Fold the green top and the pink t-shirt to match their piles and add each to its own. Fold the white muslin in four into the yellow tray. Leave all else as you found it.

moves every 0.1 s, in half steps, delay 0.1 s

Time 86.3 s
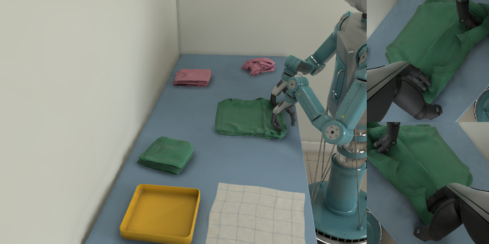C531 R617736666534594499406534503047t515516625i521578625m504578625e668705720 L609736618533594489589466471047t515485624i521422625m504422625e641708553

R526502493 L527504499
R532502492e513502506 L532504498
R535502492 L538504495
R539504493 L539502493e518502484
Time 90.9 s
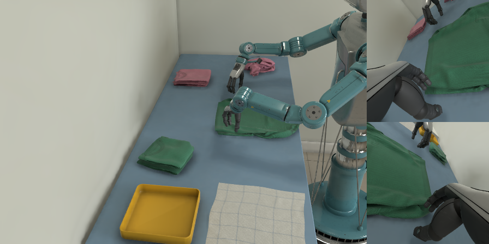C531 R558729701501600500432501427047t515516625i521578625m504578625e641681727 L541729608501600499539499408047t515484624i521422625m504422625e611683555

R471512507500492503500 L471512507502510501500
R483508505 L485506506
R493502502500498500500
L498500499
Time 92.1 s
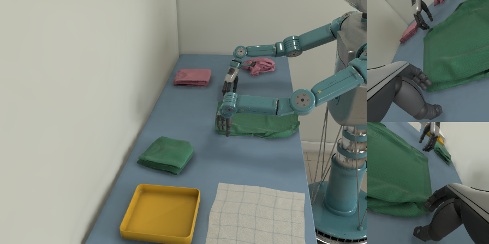C531 R554735700502600503436504423047t515516625i521578625m504578625e636679720 L535736608501600496524496403047t515484624i521422625m504422625e604676568

R501526498 L500520500497506500500
R498520499 L500516500
R500512500
hold
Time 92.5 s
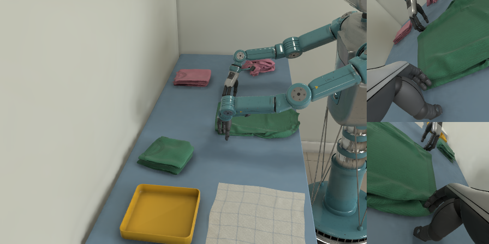C531 R554740700504600504436505423047t515516625i521578625m504578625e635679718 L535740608501600495520494402047t515484624i521422625m504422625e603674571

hold
hold
R501500508 L498500493
R505500517 L498500486
R508500525 L498500478
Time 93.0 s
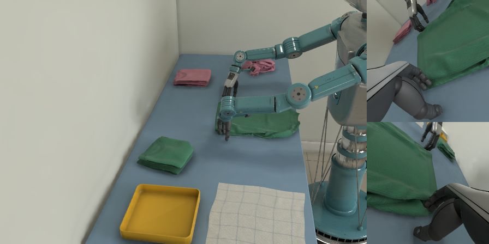C531 R554740701503600504436505423047t515516625i521578625m504578625e635679718 L535740608501600495520494402047t515484624i521422625m504422625e603674570

R510500529 L499500473
R509500530 L497500472
R509500530 L497502472
R511500532 L498500470
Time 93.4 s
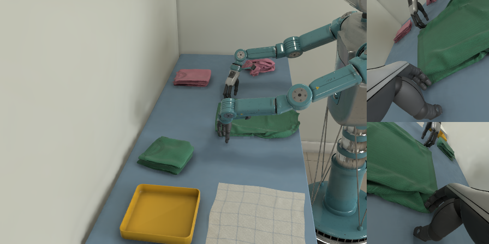C531 R556740707503600504436505423047t515516625i521578625m504578625e637679722 L535740601501600495521495402047t515484624i521422625m504422625e603674568

R511500532 L497500472
R508500525 L499500476
R505500519 L498500483
R502500510 L498500490
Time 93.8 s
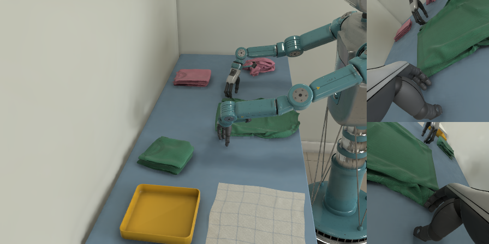C531 R558740713503600504436505423047t515516625i521578625m504578625e638679724 L534740596501600495520494402047t515484624i521422625m504422625e603673566

hold
hold
hold
R500494497 L502496501
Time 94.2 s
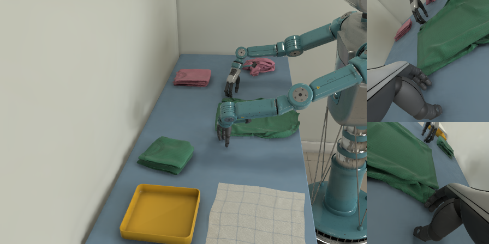C531 R558740713503600504436505423047t515516625i521578625m504578625e639679724 L534740596501600495520494402047t515484624i521422625m504422625e603673566

R499488492499500502500 L502490504503500500500
R496484486497498503500 L502486510504500501500
R494482482495496503500 L502484514506500502500
R490482477495496503500 L502488520507500501500
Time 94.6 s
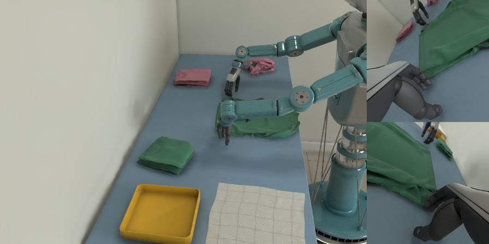C531 R557737711502600502437503422047t515516625i521578625m504578625e639679725 L534737598500600497520497402047t515484624i521422625m504422625e604675564

R489488473495496503500 L504490524
R488494470 L505494529503500500500
R487500469 L503500531
R485504470 L504504534
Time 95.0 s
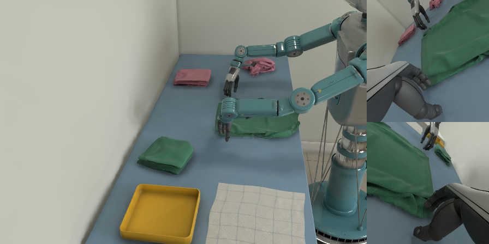C531 R555735704500600500438500421047t515516625i521578625m504578625e637679722 L535736604500600500521500402047t515484624i521422625m504422625e604676565

R484508472 L505506532
R488516483 L502514522
R496524492 L503520513
R500524497 L501520506
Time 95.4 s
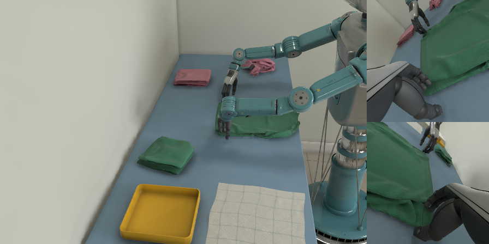C531 R552739700500600500438500421047t515516625i521578625m504578625e634678717 L536739609500600500521500402047t515484624i521422625m504422625e604676568

R500518500 L500516503
R500510500 L500508500
hold
hold
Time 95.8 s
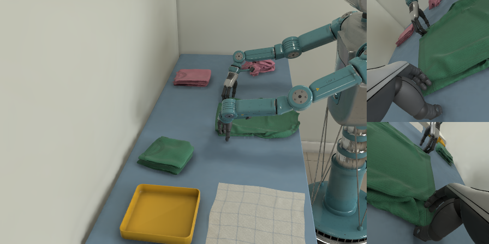C531 R552740700500600499438499421047t515516625i521578625m504577625e634678716 L536741609500600500520500402047t515484624i521422625m504423625e604676570

Rm500501501 Li500500501
Lm501499501
Rt500501500i500499500m500500501 Lt500499500m501500500
Rt500505500i500495500m500496500 Lt500495500i500505500m500505500
Rm500495500 Li500506500
Rt500505500i500495500 Lt500495500i500506500m500505500
Rt500505500i500495500m500496500 Lt500496500i500506500m500505500
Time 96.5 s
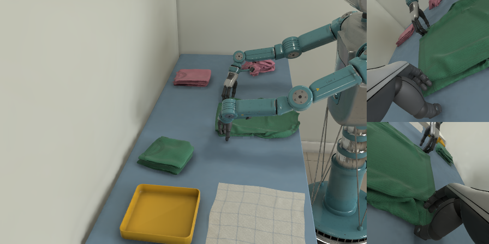C531 R552740700500600499438499421039t515520625i521573625m504574625e634678716 L536740609500600500521500402039t515481624i521426626m504426625e604676570

Rt500505500m500496501 Lt500496500i500507500m500505500
Rt500505500i500495500m500496501 Lt500496500i500507500m500505500
Rt500505499i500495500m500496500 L498504499t500496500i500507499m500505500
Rt500505500i500495500m500495500 Lt500496500i500507499m500505500
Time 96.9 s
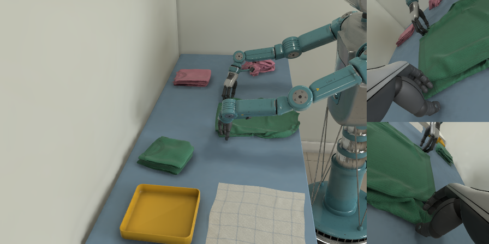C531 R552740700500600499438499421028t515526625i521567625m504569625e634678716 L536740609500600500521500402027t515476624i521434626m504433625e604676570

Rt500504500i500495500m500495500 Lt500496500i500506500m500505500
Rt500504500i500495500m500496500 Lt500496500m500505500
Rt500504500i500495500m500496500 Lt500495500i500505500m500504500
Rt500504500i500495500m500496501 Lt500495500i500506500m500505500
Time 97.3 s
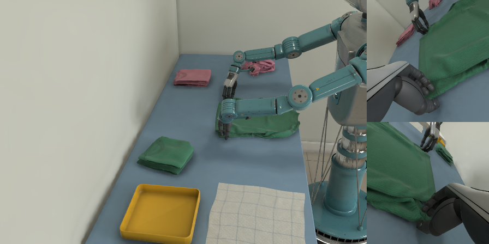C531 R552740700500600500438499421017t515531624i521561625m504563625e634678716 L536740609500600500520500402017t515471624i521439626m504439625e604676570

Rt500504500i500495500m500496501 Lt500495500i500506500m500505500
Rt500505500i500495500m500496501 Lt500495500i500506500m500505500
Rt500505500i500494500m500495500 Lt500495500i500507499m500505500
Rt500505500i500494500m500495500 Lt500495500i500507499m500505500
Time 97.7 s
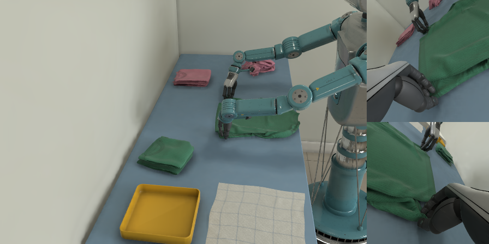C531 R552740700500600500438499421008t516535625i521557626m504558625e634678716 L536740609500600500520500402006t516466625i521445626m504444625e604676570

Rt500505500i500494500m500495500 Lt500495500i500506499m500505500
Rt500506499i500493498m500496500 Lt500494500i500505499m500505500
Rt500507499i500493498m500495500 Lt500494500m500505500
Rt500504499i499496499m500495500 Lt500492499
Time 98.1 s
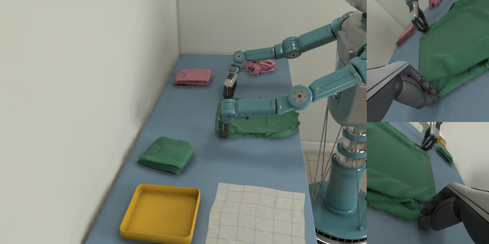C531 R552740700500600500438499421002t515536625i522553626m504553625e634678716 L536741609500600500520500402000t515463625i522450626m504450625e604676570

Ri499497499m500495500 Lt501486496i499509497m500502499
Rt500507498i499496498m500498499 Lt502473489i497517492m501507496
Rt501522493i498487495m501495497 Lt504462481i496525487m501511494
Rt503535486i498480491m501492495 Lt505465481m501511494
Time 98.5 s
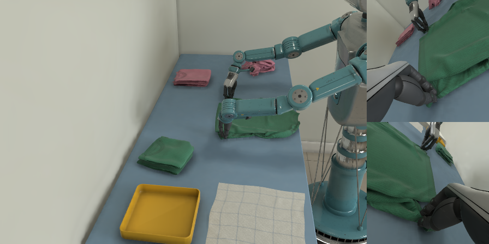C531 R552740700500600500438499421001t515534626i521550626m504550625e634678716 L536741609500600500520500402000t514456624i522454624m505453625e604676570

Rt505542480i497476488m501489494
hold
Ri498476487 L500502500
hold
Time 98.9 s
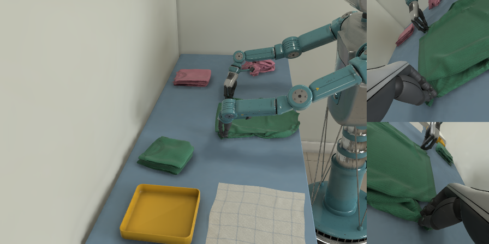C531 R552740700500600500438500421000t515536626i522550626m507551625e634678716 L536741609500600500520500402000t513452623i521455624m503453625e604676570

hold
Rm498488493 Lt507472484
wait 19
R501500508 L498496493500498500500
R503494518500502500500 L496492486500496500500
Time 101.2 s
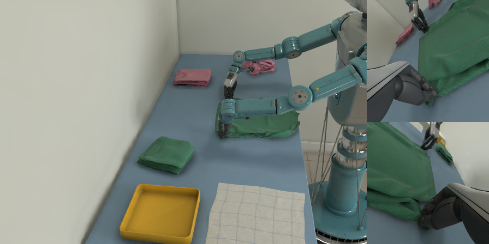C531 R552740701500600500438500421000t515537626i521550626m507551625e634678716 L536740608500600500521500402000t513452623i521455624m503453625e604676569

R504488527500504500500 L495486481500496500500
R505484532500504500500 L495482478500494500500
R506484541500508500500 L495484468500490500500
R508488548500514500500 L494490459502484501500
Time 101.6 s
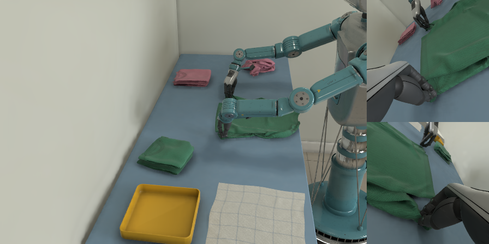C531 R553738706500600500436500423000t515537626i521550626m508551625e636678721 L535738604500600499525499403000t513452623i521455624m503453625e605677564

R514492550500518500500e530506542 L496492451502480501500
R517494552500522500500 L497494446500478500500
R520494555500524500500 L500494443500478500500t502505502i500495502m501497501
R521496553500524500500 L502496443500478500500e523510446
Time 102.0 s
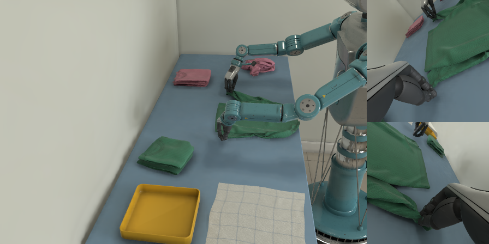C531 R557736718500600500425500434000t515537626i521550626m508551625e643680729 L534736592500600500540500408000t513453623i521454624m503453625e610681554

R523496552500522500500 L504496441500476500500e524508445
R524498550500522500500 L505498443500476500500t502502500
R525500551500524500500 L507500444500476500500t501499499i500501500m500499500
R527500550500524500500 L508500442500476500500t501501499i501500500m499499500
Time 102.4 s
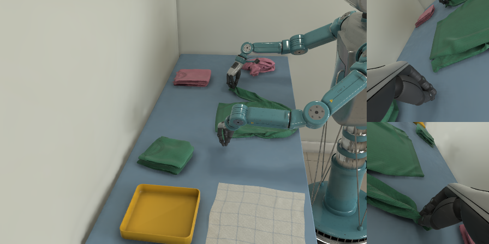C531 R561735728500600500416500446000t515537626i521550626m508551626e651682737 L535735582500600500553500415000t513455623i522450626m504451625e615683543

R530500549500524500500 L511500442500476500500t501502500i501499500m499498500
R532500549500524500500 L514500444500476500500
R536502547501524498500 L517500447500476500500t500501500i500500499
R537500543500524500500 L520500447500476500500i500501500
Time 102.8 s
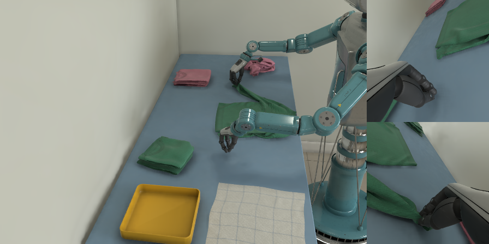C531 R567735738500600500408500461000t515537626i521550625m508551626e660683743 L537735570500600500567500426000t513455623i523450625m503450625e622684534

R537500540500524500500 L521500448500478500500i500501500
R537500537500522500500 L520500452500480500500t500501500i500501500
R532502534500518500500 L520500459500482500500i500501500
R530502527498516499500 L518500465500484500500i500499500
